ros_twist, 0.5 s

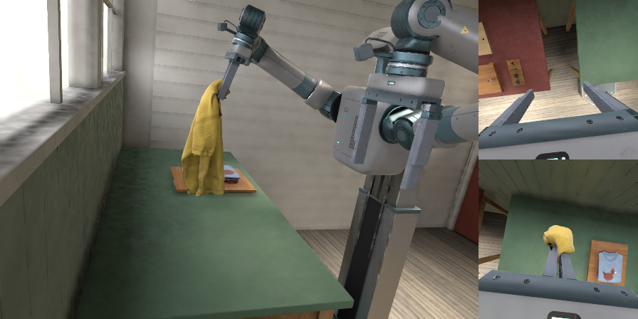R 636 -34 484, 29 0 -96, 0 -100 0, 5. L 467 571 440, 0 0 -100, 0 -100 0, 128. Base. Camera 897 1047 590, -30 -91 -28, -95 27 12

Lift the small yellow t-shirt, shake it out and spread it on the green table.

right_twist: {linear: {x: -0.005, y: 0.000, z: -0.021}, angular: {x: 0.00, y: 0.17, z: 0.00}}
right_gripper: {position: 0.000}
left_twist: {linear: {x: 0.000, y: 0.000, z: 0.000}, angular: {x: 0.00, y: 0.00, z: 0.00}}
left_gripper: {position: 0.128}
cmd_vel: {linear: {x: 0.000, y: 0.000}, angular: {z: 0.000}}
